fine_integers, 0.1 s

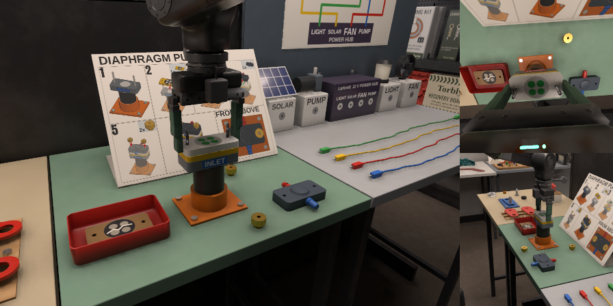R 281 530 140, 0 0 -100, 74 -67 0, 103. Camera -204 329 340, 87 29 -40, 32 -95 1
28083,52974,13984,28722,12726,-43,10283

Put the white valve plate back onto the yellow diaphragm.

28086,52975,13930,28728,12722,-2,11000
